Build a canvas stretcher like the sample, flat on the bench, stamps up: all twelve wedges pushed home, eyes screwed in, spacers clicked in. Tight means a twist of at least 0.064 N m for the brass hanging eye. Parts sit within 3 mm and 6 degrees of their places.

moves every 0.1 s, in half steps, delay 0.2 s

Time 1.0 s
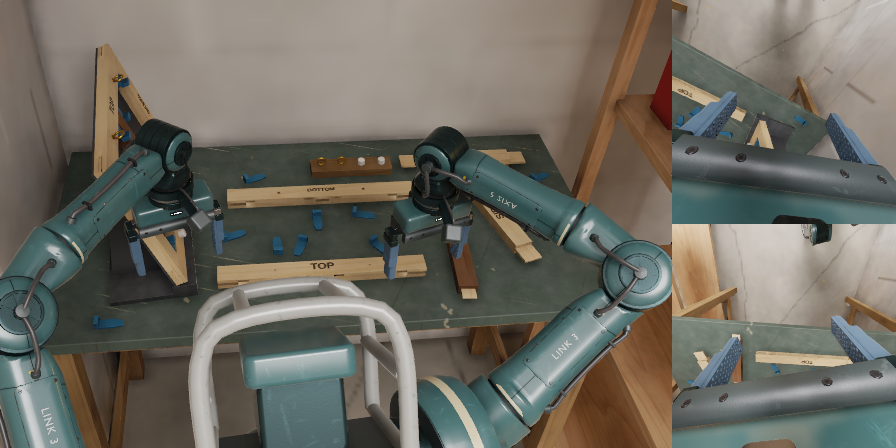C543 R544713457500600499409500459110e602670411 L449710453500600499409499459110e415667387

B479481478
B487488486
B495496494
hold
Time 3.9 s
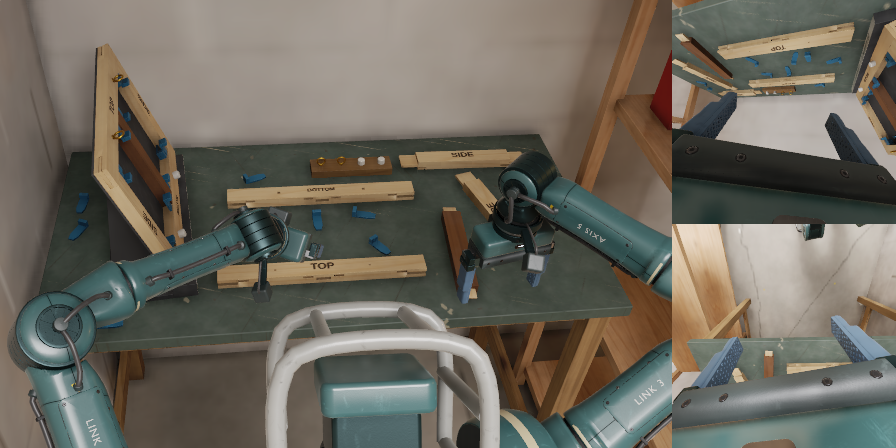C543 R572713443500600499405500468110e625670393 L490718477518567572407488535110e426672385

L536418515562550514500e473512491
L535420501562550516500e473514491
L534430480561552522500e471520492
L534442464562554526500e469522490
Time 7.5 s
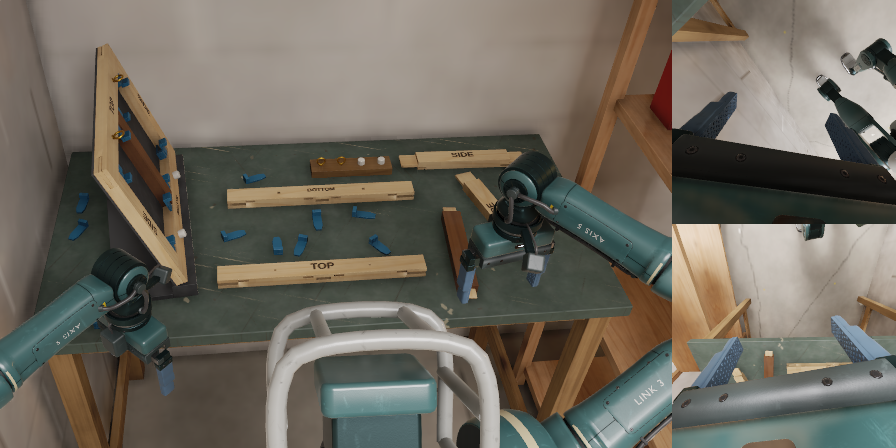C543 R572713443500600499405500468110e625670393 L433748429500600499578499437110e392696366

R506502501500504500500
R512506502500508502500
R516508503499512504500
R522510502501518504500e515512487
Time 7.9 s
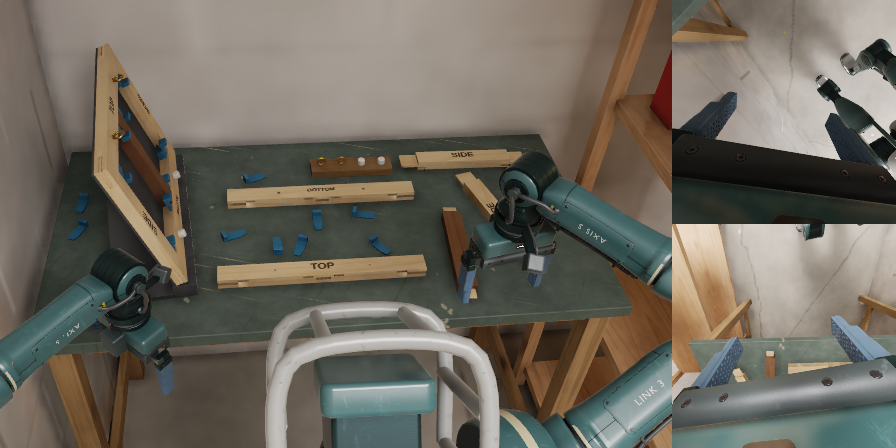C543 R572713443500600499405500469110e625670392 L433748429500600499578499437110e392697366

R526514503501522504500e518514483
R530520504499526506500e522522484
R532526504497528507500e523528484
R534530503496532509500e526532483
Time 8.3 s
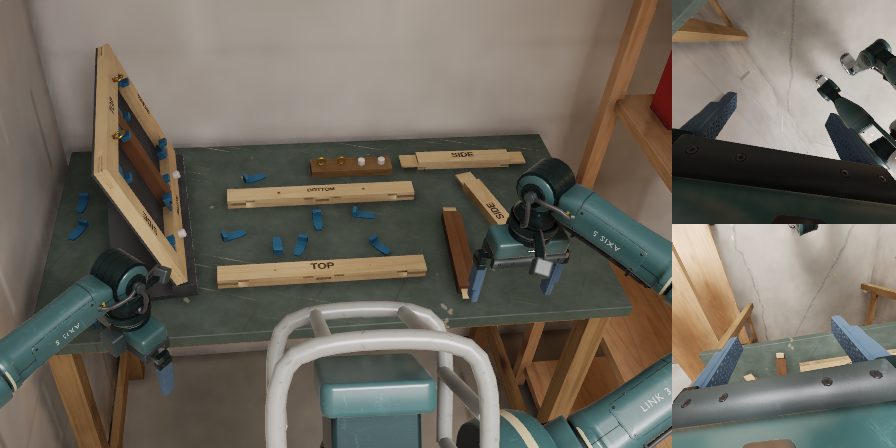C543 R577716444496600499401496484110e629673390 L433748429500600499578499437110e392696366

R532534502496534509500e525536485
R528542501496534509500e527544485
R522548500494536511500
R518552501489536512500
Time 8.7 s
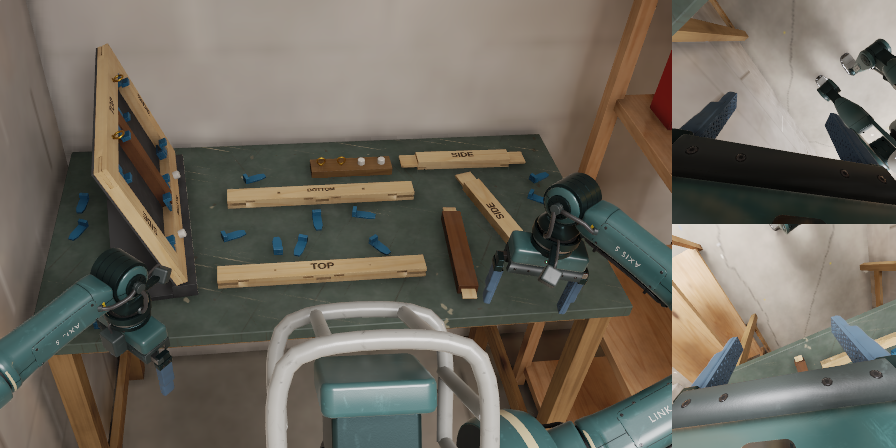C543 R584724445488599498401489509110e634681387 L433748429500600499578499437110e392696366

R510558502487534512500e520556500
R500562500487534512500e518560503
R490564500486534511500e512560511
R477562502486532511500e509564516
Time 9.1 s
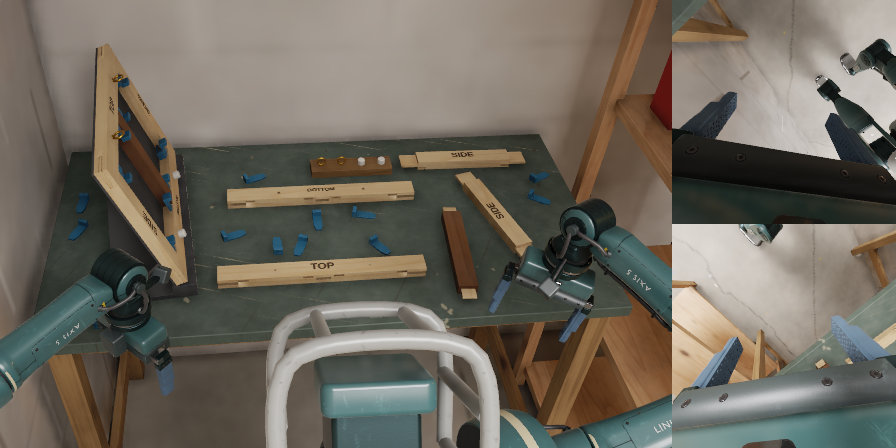C543 R587736445478597495409481536110e639692385 L433748429500600499578499437110e392697366

R465562503484532511500e503564525
R452556507480532508500e495560538
R443548511478534508500
R434540514476536506500e479556553 Le502500500
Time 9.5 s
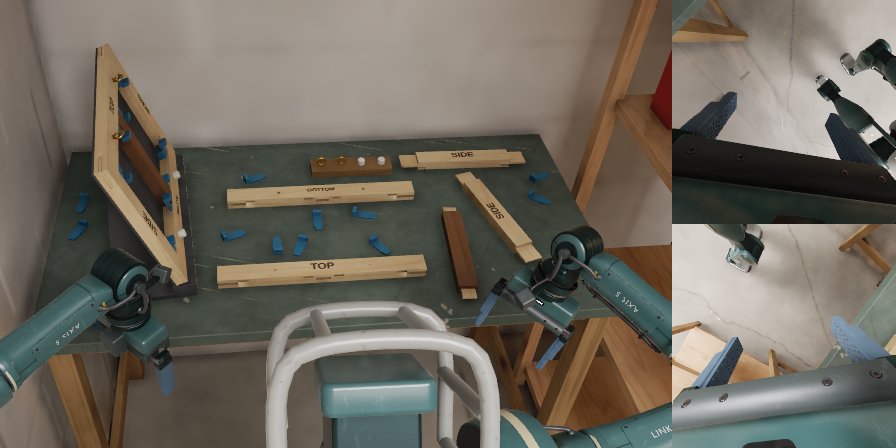C543 R580750445468594490422481560110e641706389 L434748429500600499578499437110e392696366

R428528516477536502500e474546562
R420516521478536498500e467532567
R423510520479536494500e458518569
R425502518480534488500e454508568
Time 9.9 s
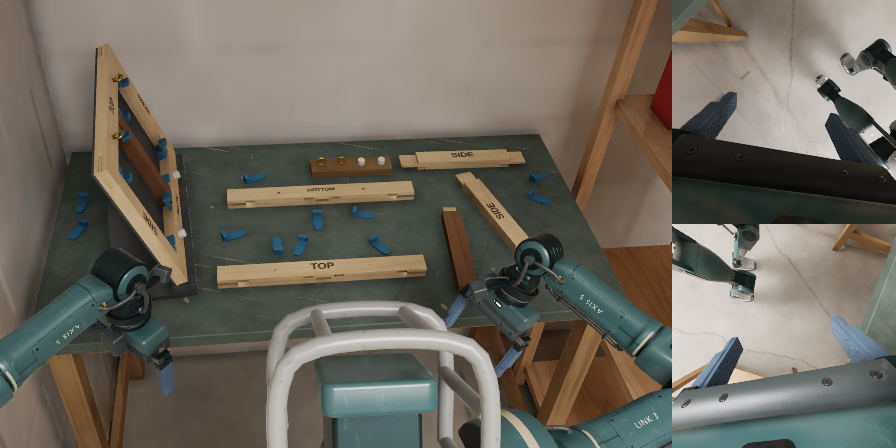C543 R565757448463591483442492581110e637718401 L434748429500600499578499437110e392696366

R426496516483534484500e448498569
R432492515487532481500e447486563
R438490514492530480500e448478555
R444488514496532479500e450468549 Le500506502
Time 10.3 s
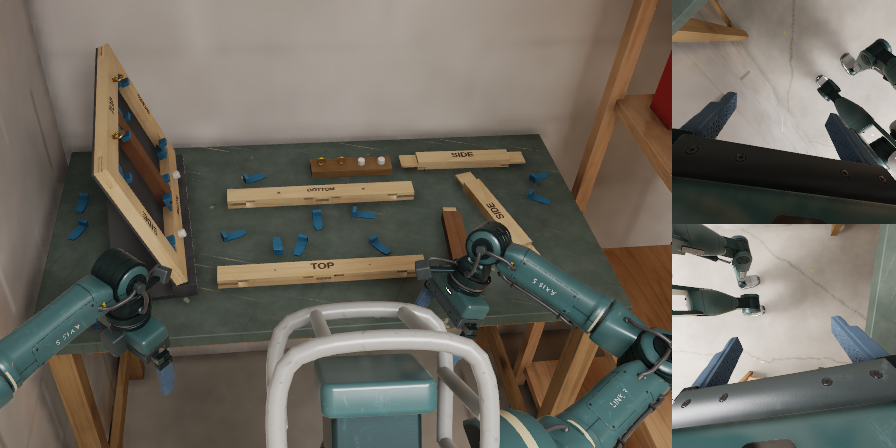C543 R548757452468592479465509593110e626721416 L433748429500600499578499437110e392697366

R453486513500530478500e451462541 Le500508502
R459484512502530478500e455460534
R465482513504528478500e453454530
R473484515506526479500e457458524
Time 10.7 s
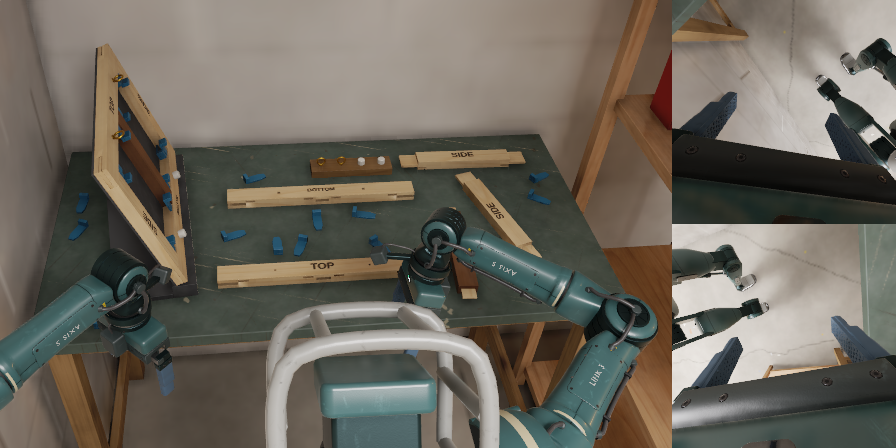C543 R537754455480597483489515598110e615714427 L433748429500600499578499437110e392697366

R477484512508524481500e464462517
R482484511509522485500e471464511
R488486510509520487500e478468506
R490488510508516489500e478474506
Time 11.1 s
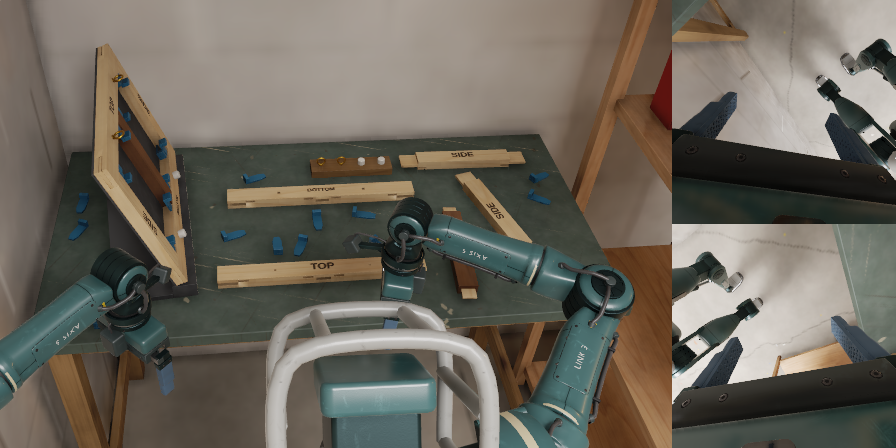C543 R531751458492599490509510599110e605705433 L433748429500600499578499437110e392697366

R492490509508512491500e485480503
R497494506505510495500e487482502
R498496502503506496500
hold
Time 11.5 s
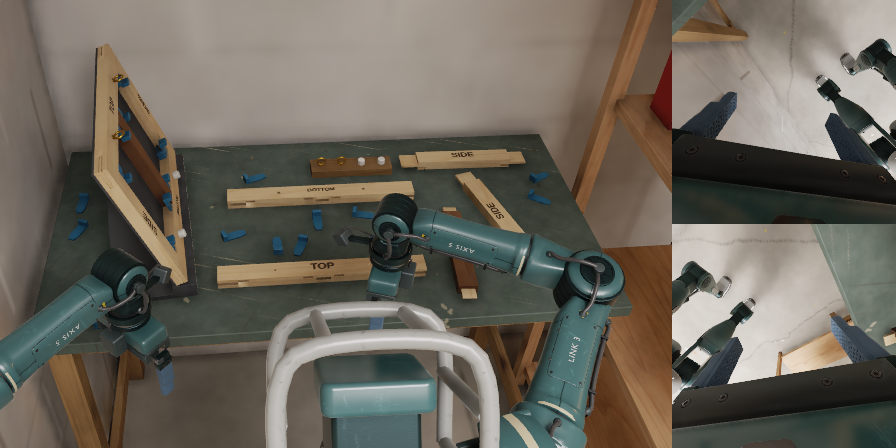C543 R529748460500600498523502597110e601699434 L433748429500600499578499437110e392697366

hold
hold
B501500500
B503497501
B505494501
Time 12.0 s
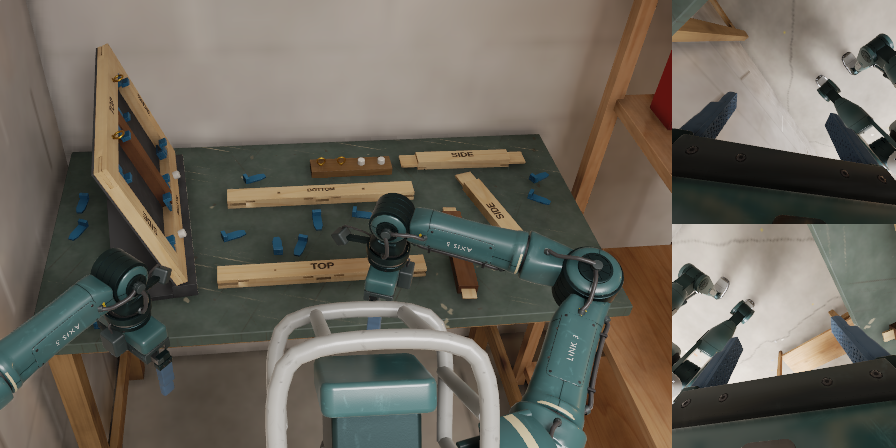C543 R529748460501600499525501597110e600697435 L434748429500600499578499437110e392697366

B507491502
B510487503
B513484503
B516481504
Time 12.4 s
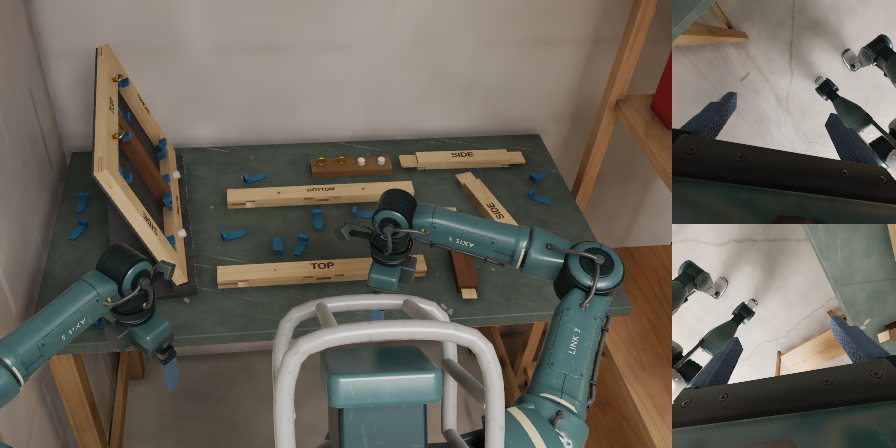C543 R530748464501600499524501597110e601697437 L435748432500600499578499438110e394697368

R502500502 B518479505
B519476505
B521474505
B523472506
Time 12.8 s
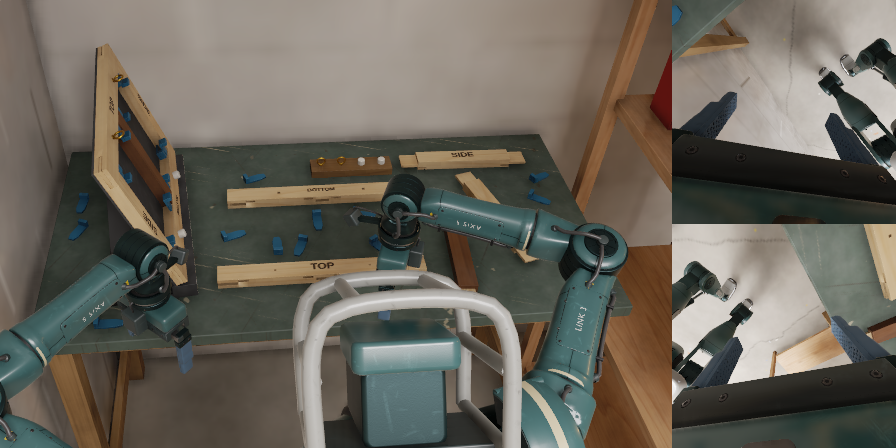C543 R535748474501600499523501597110e605697448 L440748441500600499579499439110e399697376

B525470506
B527467507
B528466507
B529465508
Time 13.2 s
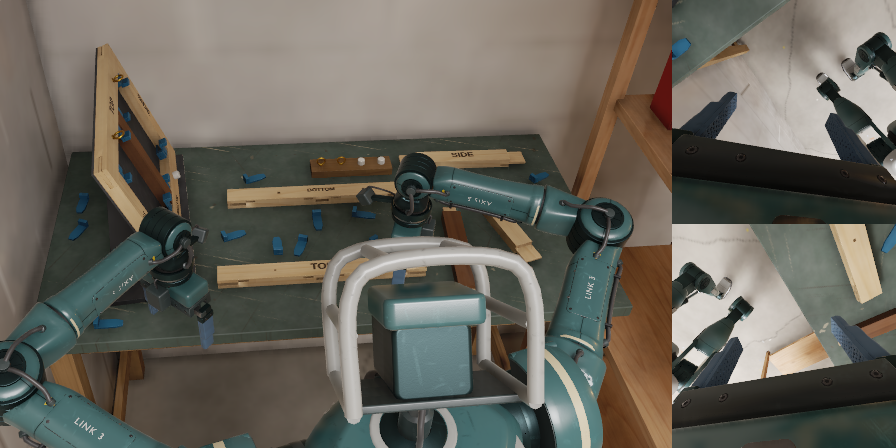C543 R540748486501600499521501598110e612697463 L446748452500600499580499440110e407697387

B530464508
B531463508
B531462508
B531462508
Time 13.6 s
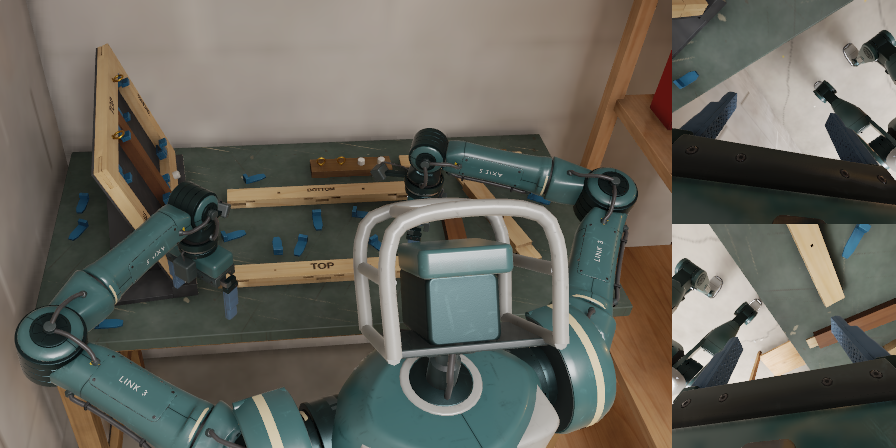C543 R548748506501600499519501598110e620697482 L455748470500600499582499442110e416697402

B531462508
B532462508
B531463508
B530464507
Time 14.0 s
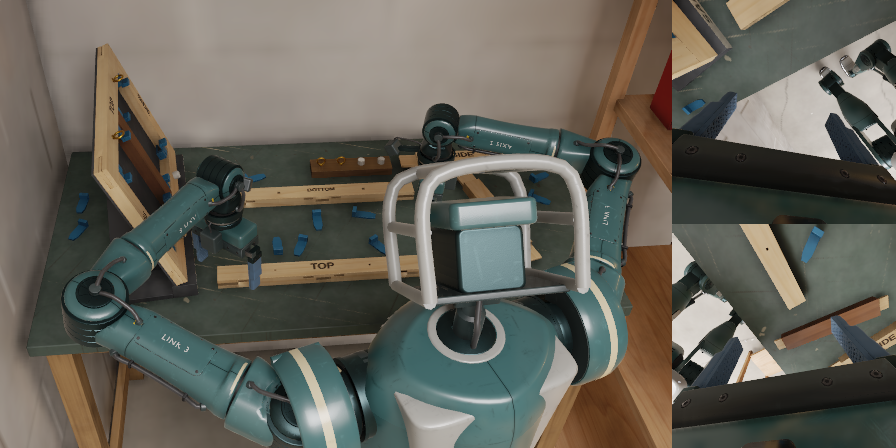C543 R556748526501600499516501599110e628697503 L463748487500600499583499444110e426697418

B529464507
B528465507
B528467507
B526469507
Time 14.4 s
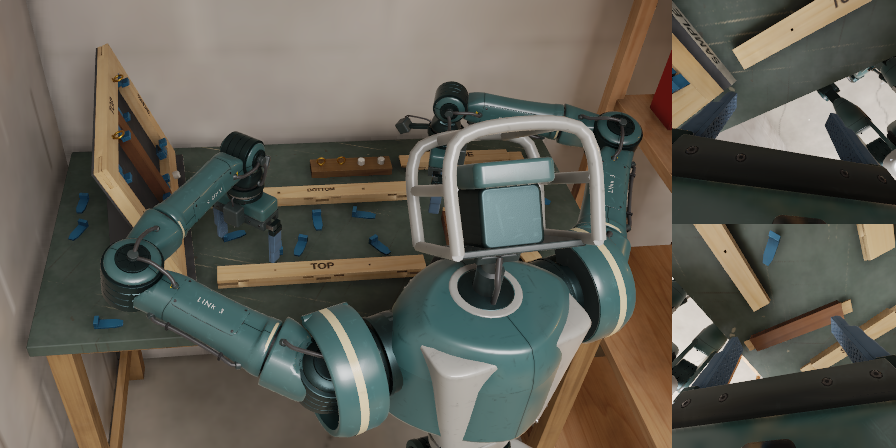C543 R562748544501600499514501599110e635697524 L471748503500600499584499446110e436697434

B524471506
B522473506
B520475505
B518478505
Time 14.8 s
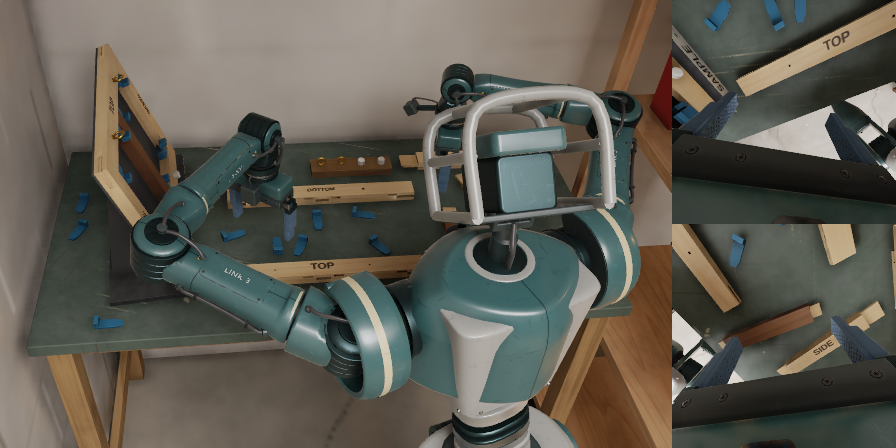C543 R568748560501600499512501599110e640697542 L477748517500600499585499448110e443697448

B516481504
B514483504
B511486503
B509489502
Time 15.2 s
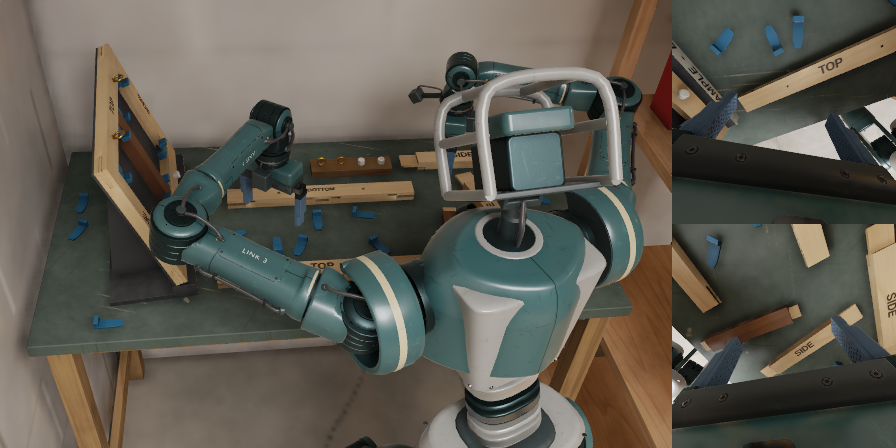C543 R571748571501600499511501599110e644697555 L481748527500600499586499449110e448697457

B506493501
B503496501
hold
hold
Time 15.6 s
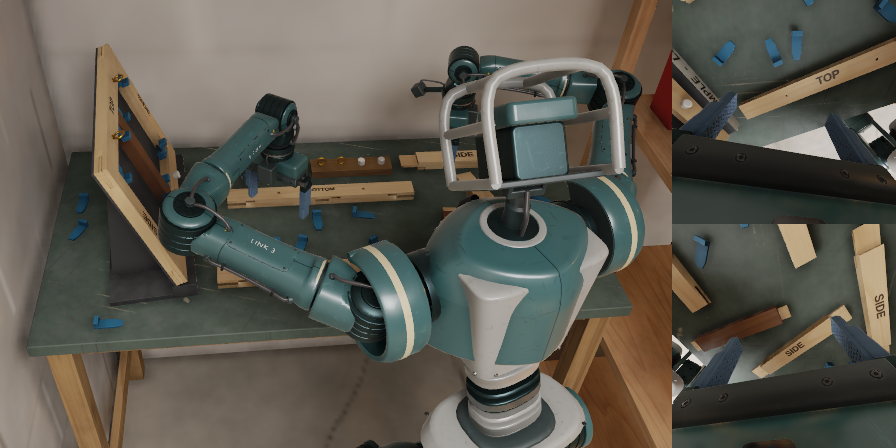C543 R572748577501600499510501599110e646697561 L483748532500600499586499450110e451697462

hold
hold
R478510498500512500460 L484520511500484500460
R452520495500526500460 L468534518500472500460
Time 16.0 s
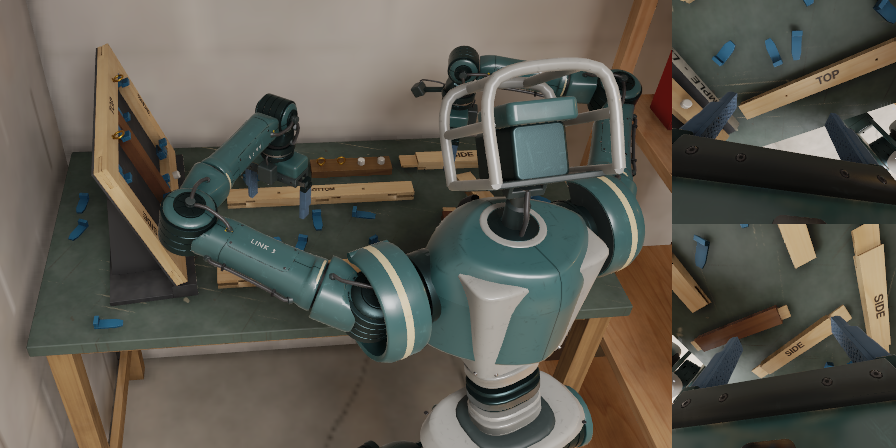C543 R572748576501600499510501599110e646697561 L483748531500600499586499450110e451697463

R424532491500538500460 L475526513500480500460
R411540487500548500460 L486514508500488500460
R403542485500552500460 L470534519500470500460
R402542489500552500460 L442564536500448500460
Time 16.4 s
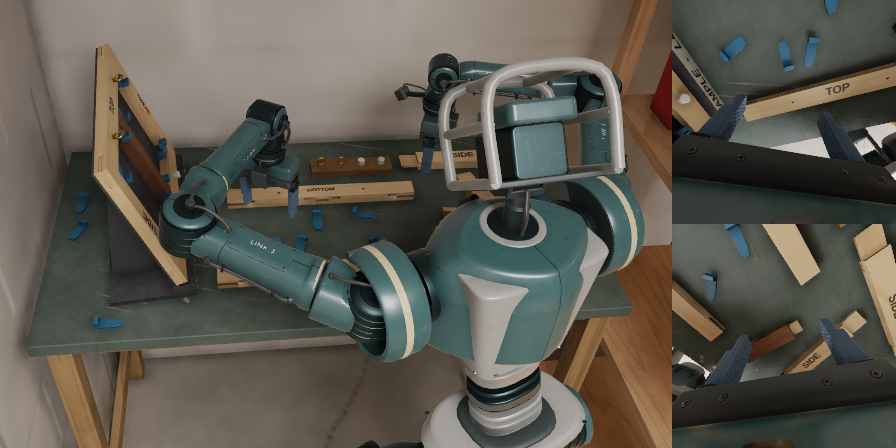C543 R560753575500600499532501595082e638698563 L478753534500600499593499463084e451699463

R402544489500552500468 L428578543500438500460
R403542487502552500500 L428578543500434500464
R403542487502552500500 L429576541500434500500
R405542487502552500500 L431576540500438500500
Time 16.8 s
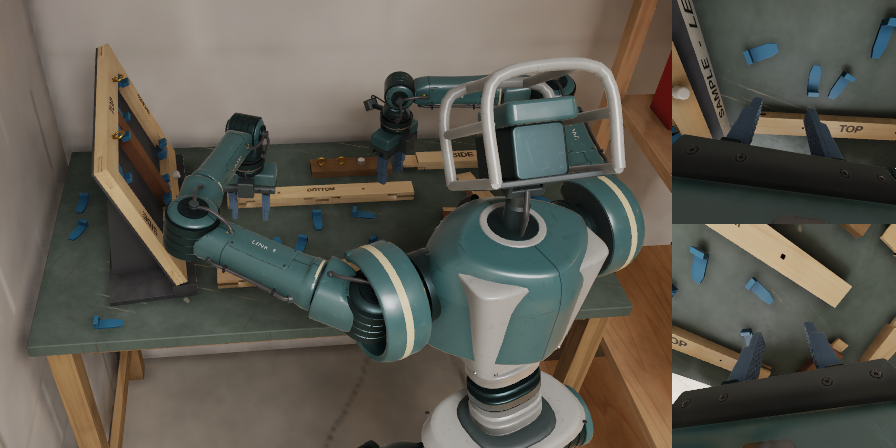C543 R539763572501600499567500574046e616701565 L466767542501600499600499501048e451705467

R403542487502552500500 L447566532502452500500
R403544487500552500500 L465552522502468500500
R407544488500550500500 L484528509502484500500
R416548490502546500500 L495508503
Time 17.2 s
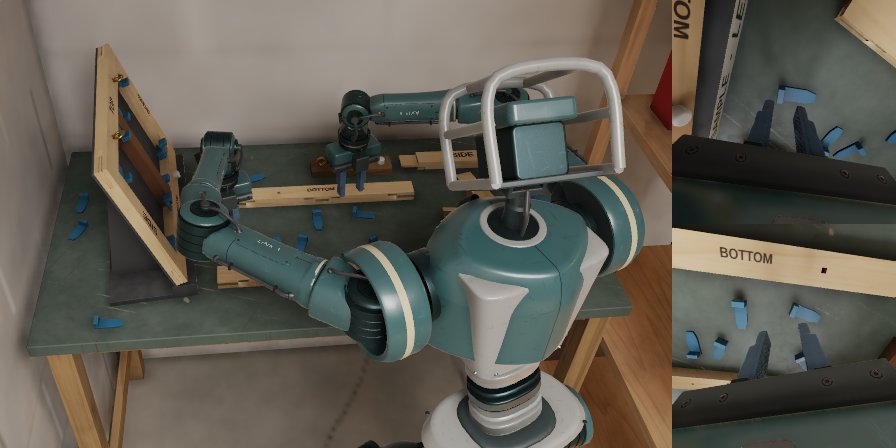C543 R517772569501600500591499542036e594706560 L453783549501600499591500541026e454713475

R444548493502532500500
R472544497502516500500
R491528502
hold
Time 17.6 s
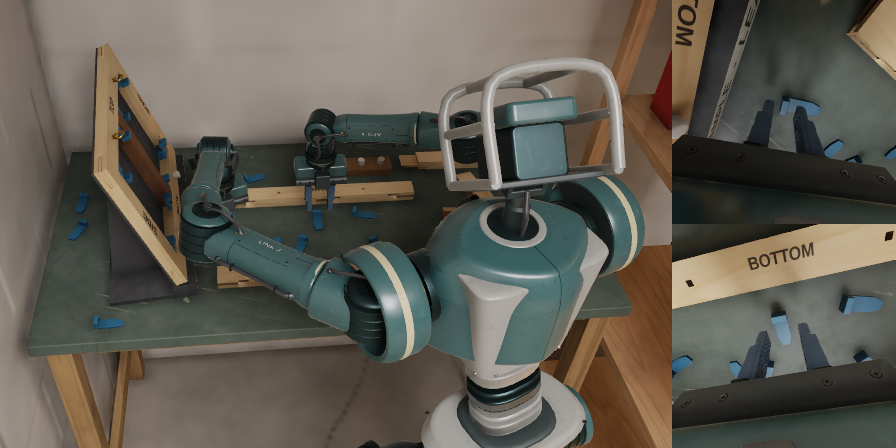C543 R502782566501600500599499515036e575715548 L451785550501600499589499545026e455715476

hold
hold
R500508500 L500510500
R500518500 L500520500
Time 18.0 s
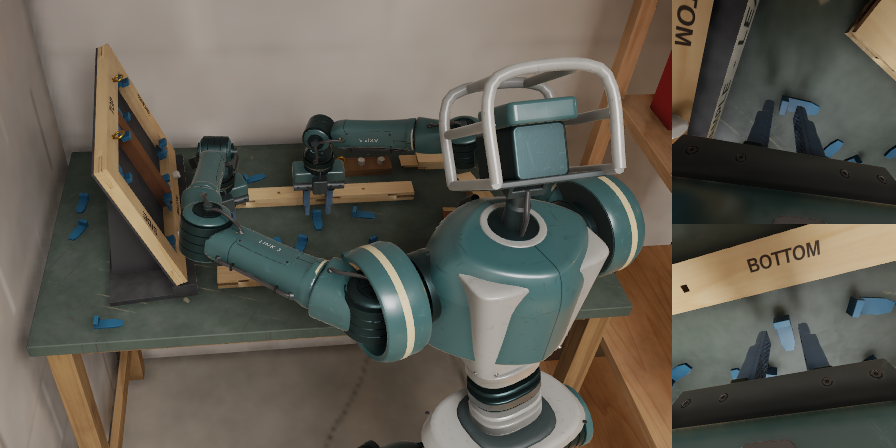C543 R501784566501600500599499514036e573717547 L451785550501600499589499545026e455715476

R500524498 L500524500498502502500
R500522498 L500522500
R500512500500498500500 L502514500
hold
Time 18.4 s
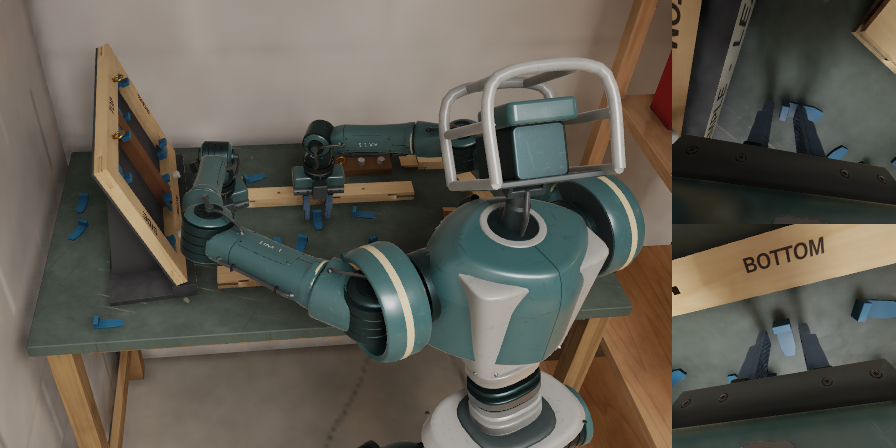C543 R501788566501600500599499514036e573719547 L451789550500600499590500544026e456716477

hold
R500500500500500500464 L500504498500500500474
hold
R500500502
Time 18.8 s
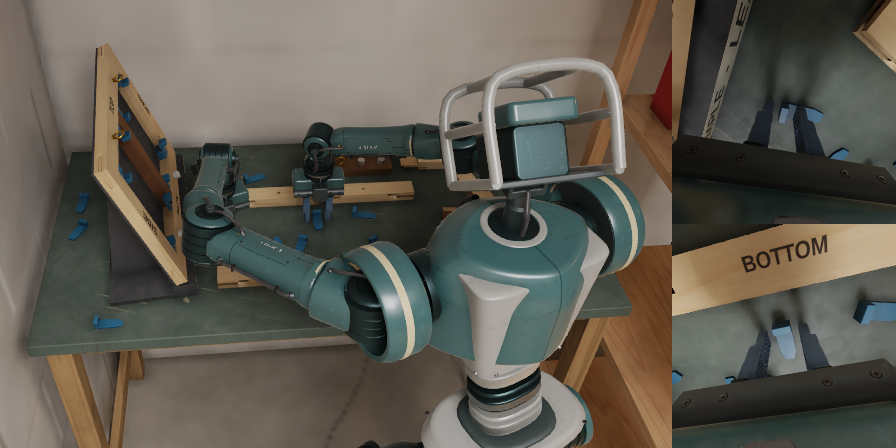C543 R501789566501600500599499515036e573720546 L452789550500600499590500544026e456717477

hold
hold
hold
R500498500 L500502500
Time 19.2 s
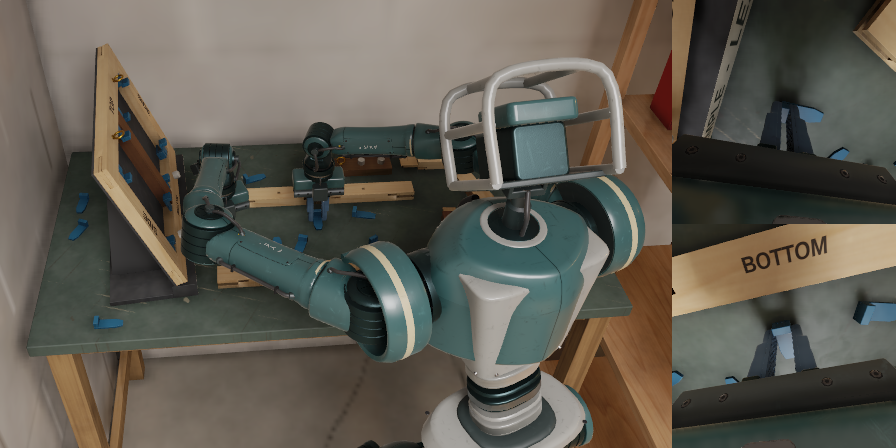C543 R501789566501600501599499515020e573720547 L452789550500600499590500544008e456717477

R506478499 L506482501
R518460500 L515464507
R550466495 L545464521
R582484489e592460561 L575480533e524480533
R600494489e601462556 L590490540
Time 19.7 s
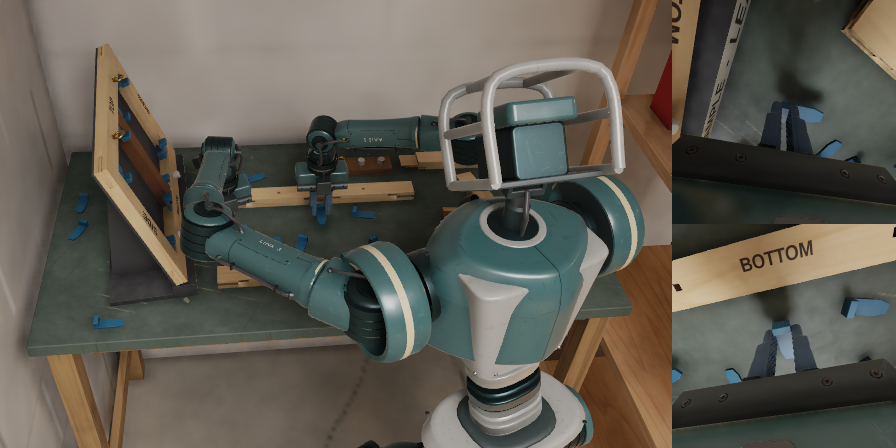C543 R504784566501600501599499515020e576716549 L454785551500600499590500544008e456715477

R602498487498502500500 L592498540
R604502488 L581512536
R604504488 L562526528
R587514491 L534530515
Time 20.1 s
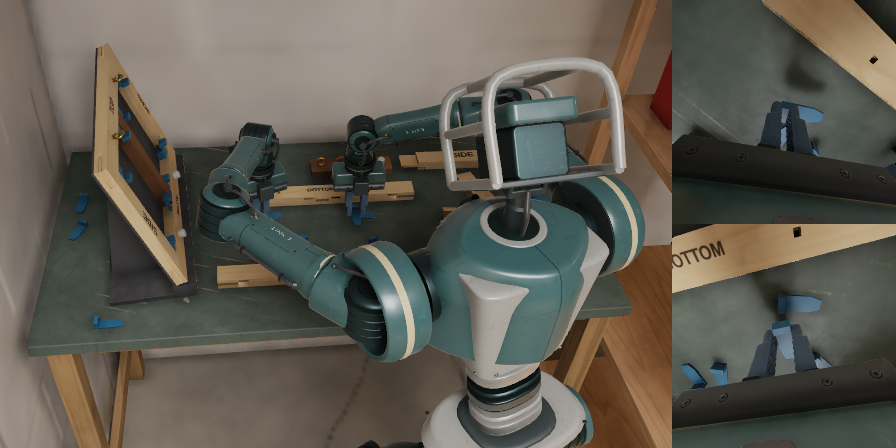C543 R523782564500600501599500514020e597709561 L471783559500600499590501544008e462712485

R569526491 L513530505
R540532494 L502520500
R516532499
R504520501
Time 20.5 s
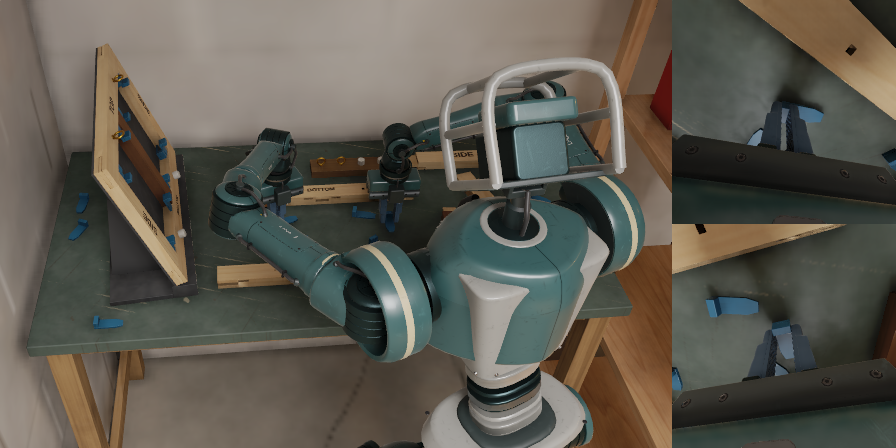C543 R544786562500600500599500514020e615707566 L480789562500600499590501544008e466716491

hold
hold
R500502500500500500512 L500504500500498500512
hold
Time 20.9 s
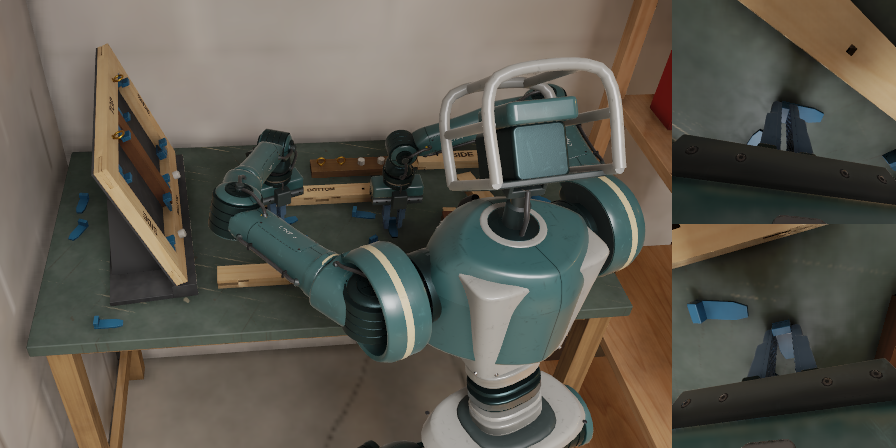C543 R545789562501600500599499514020e616709566 L480789562500600499590500544008e466716491

hold
hold
R498490500 L498494498
R500468500 L498472498
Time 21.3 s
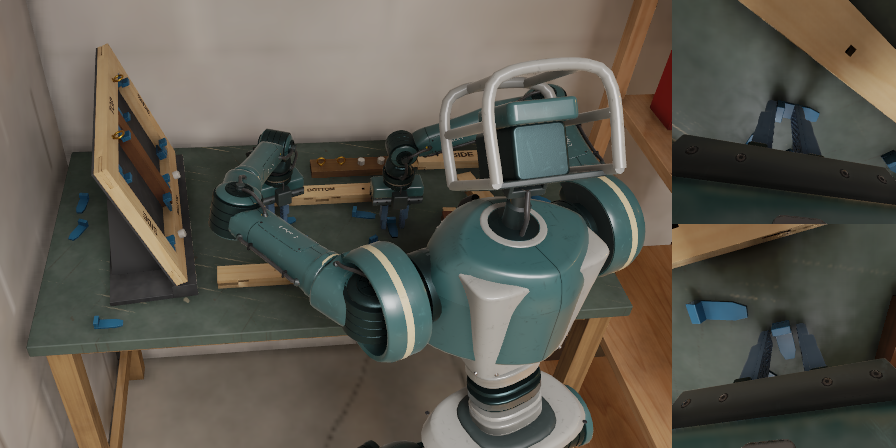C543 R545790562501600500599499514032e616709566 L480789563500600499589500545020e466716491

R512454492 L507456487500490500500
R534456472500502500500 L525456464500468500500
R554470452500504500532 L540472441500446500540
R567490440500504500500e556478497 L549490426500434500540
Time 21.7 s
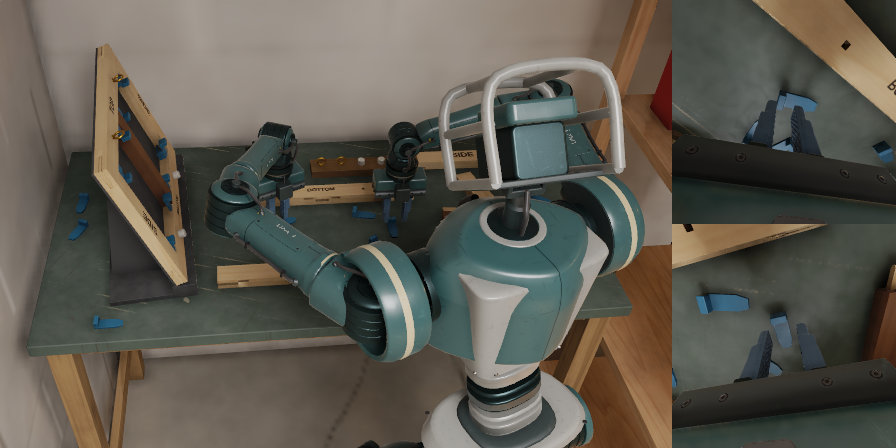C543 R547782560501600500599499514032e618706566 L482783560500600499586500551020e465713489

R576504435500506500500 L555502419500426498540
R578508434498506500500 L557506415498424498533
R576508433498504498500 L557506417498426500500
R576508435500504498500 L557508417498424500500e487486475
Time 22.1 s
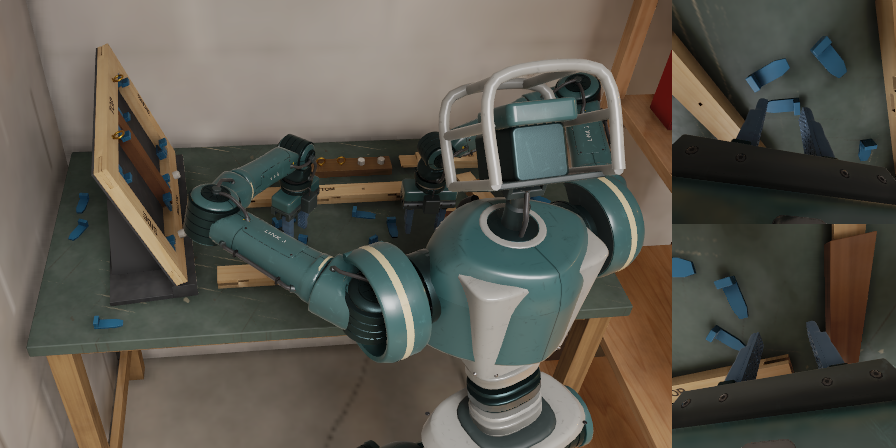C543 R562780547500600501600500510059e630702565 L492781544500600500550500587045e458708480

R568506442500506500500 L549506426498432498500
R552506455 L537506444498450498500
R534506470498502498500 L523506464498468500500
R515502487 L509504483498484500500
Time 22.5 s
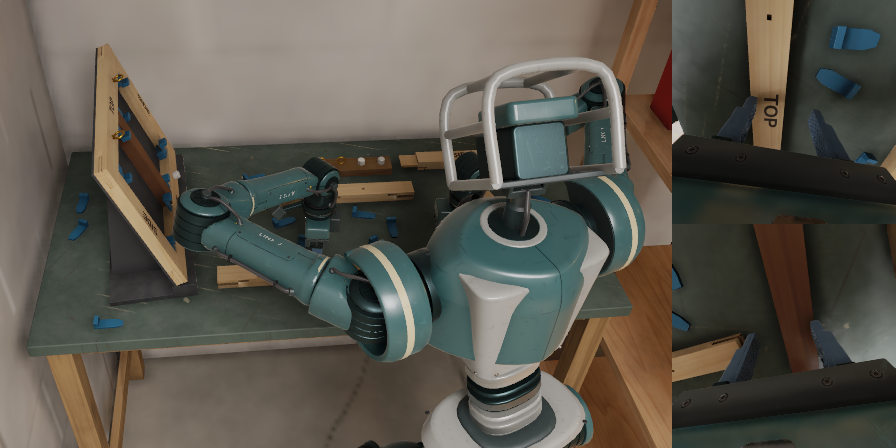C543 R578782534500600501600500506064e642702563 L504782527500600500500500600065e454706474

L503500496
hold
hold
R500514500
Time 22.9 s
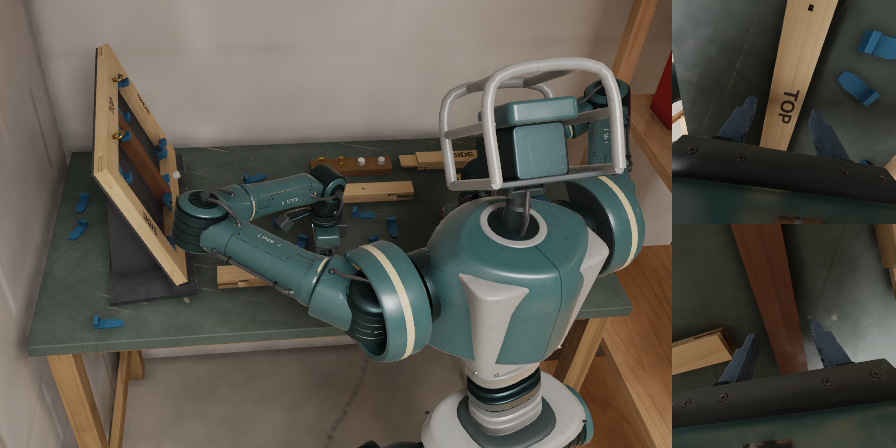C543 R581782531501600500600499506064e645703563 L506782524500600499489501599065e454706473

R500526500 L500502500
R500530502 L500514500
R500528502500500500460e493508505 L500526500
R500516500500500500460 L500530500
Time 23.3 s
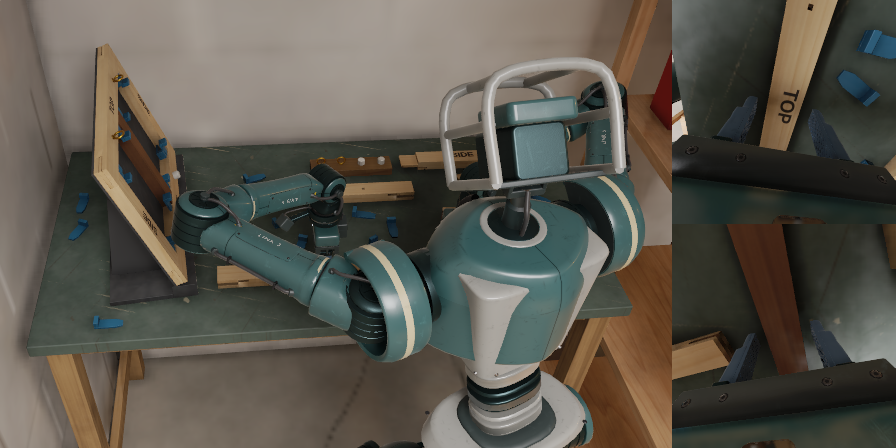C543 R581786531501600500600499506064e644705563 L506783524500600499489501599065e454706473

R500506500500500500460 L500528502500500502460
L500518500500500502460
L500506500500502500460
R500498500500500500460 L500500498500500500460
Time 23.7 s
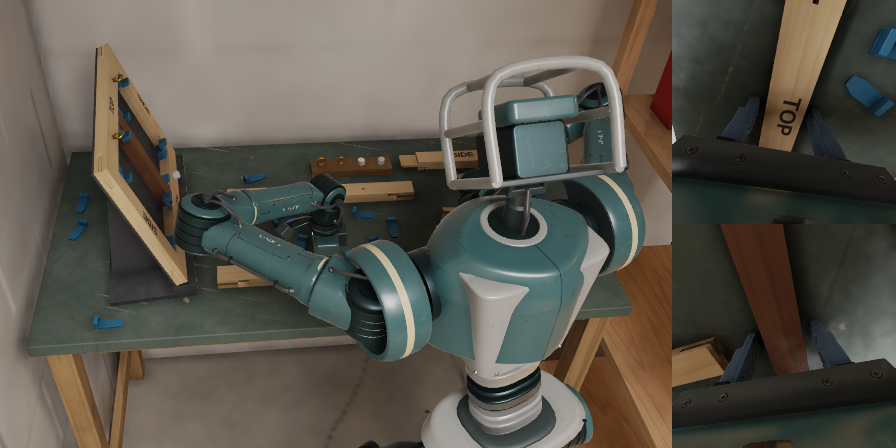C543 R581789531501600500600499506059e643706564 L506789524500600498489502599055e454709474

R500498500500500500460 L500500500500500500460
R500500500500500500490 L500500500500500500490
R500500500500500500490 L500496500500500500490
R500500500500500500490 L499480496500500500490
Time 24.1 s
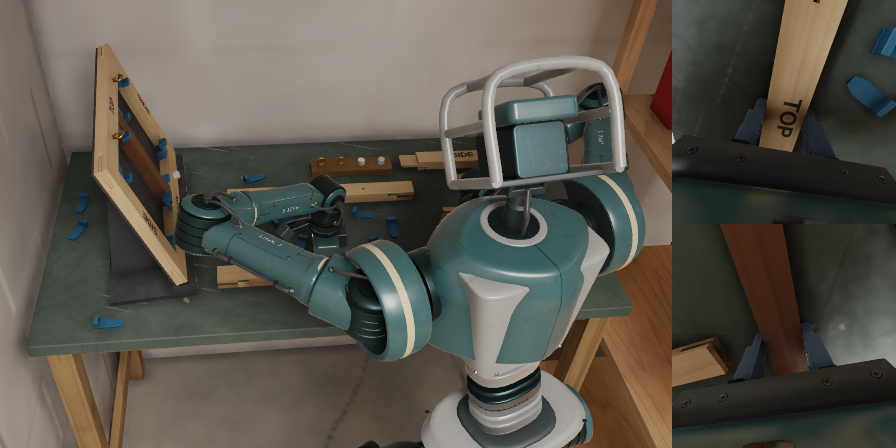C543 R581789531501600500600499506041e643706564 L506789524500600498489502599042e454709474

L500464490
L498472459
L491484429
L474486424
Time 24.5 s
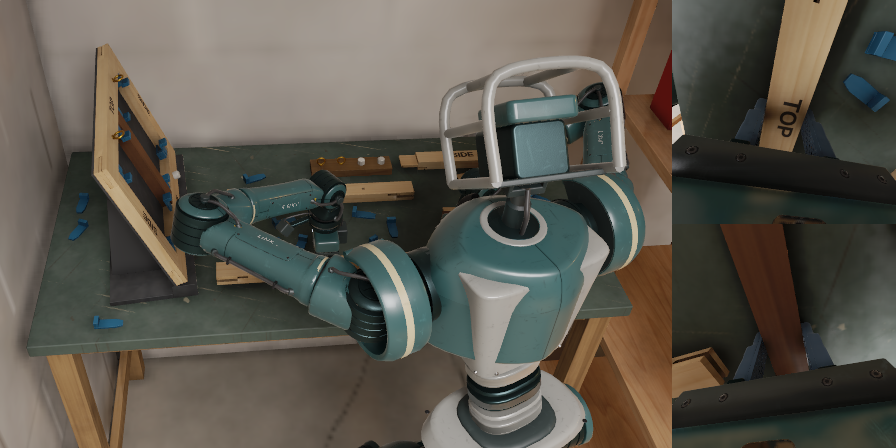C543 R581789531501600500600499506041e643706564 L506785522500600499489501599042e454708473

R498496500 L457480437e475490418
R494476501500496500500 L444474452e478488412
R487456504500486500500 L439466470e484490417
R465458512500466500500 L445468481
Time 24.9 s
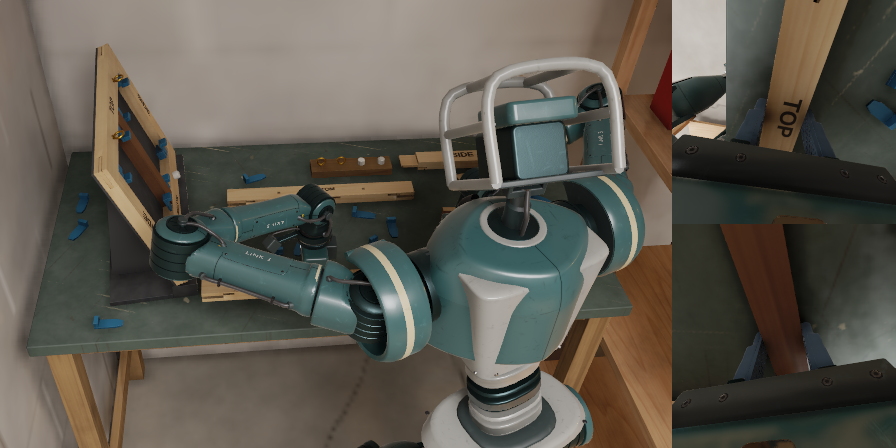C543 R581788531501600500600499506041e643706564 L499781506500600499489501599042e448706457

R443472519500446500500 L459478492
R432484523500438502500 L478488498
R434490524500438502500e446492506
R435492522502436500500e444492505
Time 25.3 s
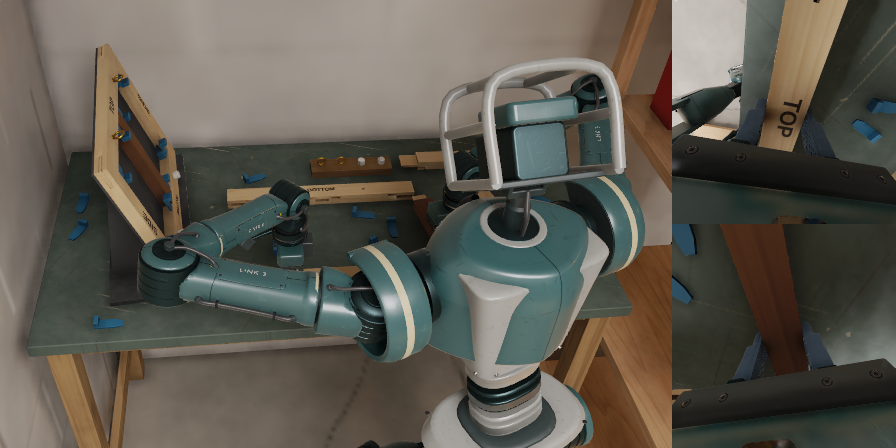C543 R571780534501600500593499536041e638701564 L488775503500600498489502599042e446705443

R435492522502438502500e445496501
R433492521500438502500
R432492523500436502500 L500498500
R435492522502436500500
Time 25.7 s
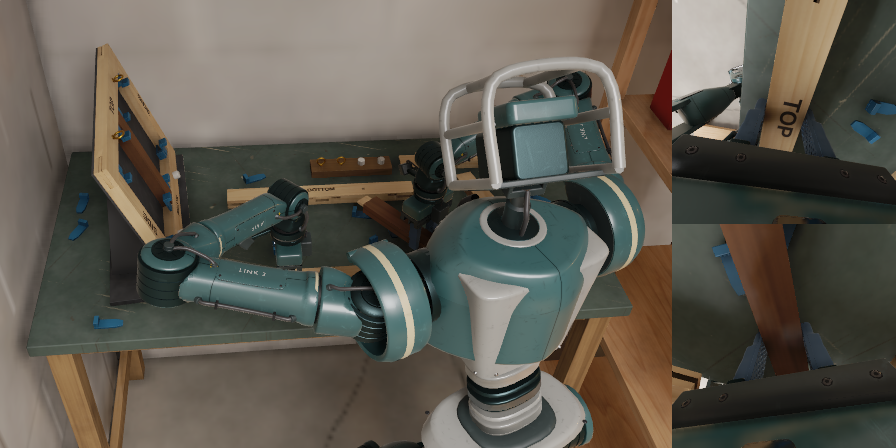C543 R559779538501600500571500571041e625700565 L488775503500600498489502599042e446705443

R437492522502438500500
R434492524502436502500
R435494522500438502500
R435492522502436500500
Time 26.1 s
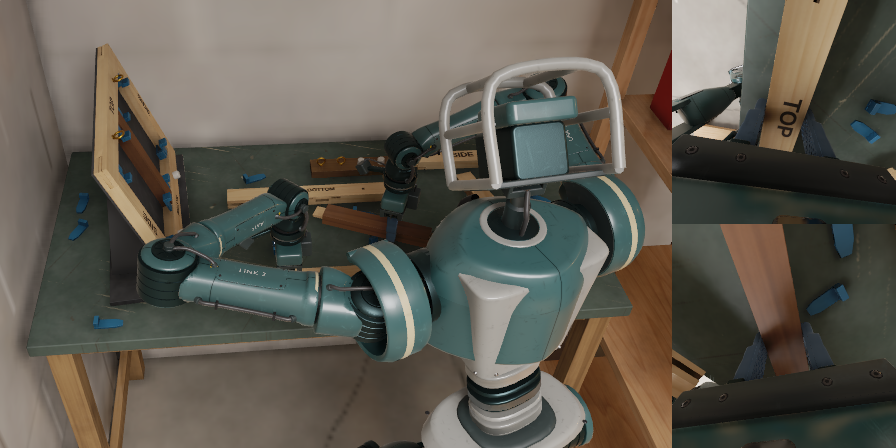C543 R542777544501600500523500597041e613702565 L488775503500600498489502599042e446705443

R434492524502436500500
R435492522500438502500
R437492520500438502500
R443494519502444500500
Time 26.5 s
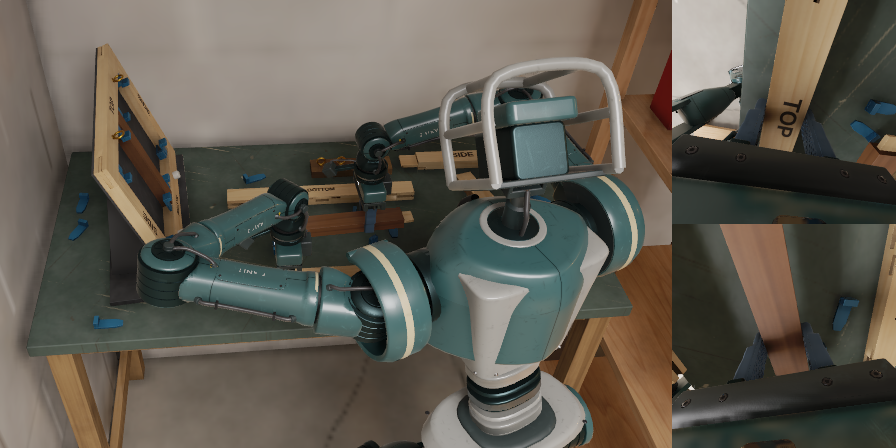C543 R527776549502600500475501597041e601705562 L488775503500600498489502599042e446705443

R454496515502456500500
R474496509502474502500
hold
hold
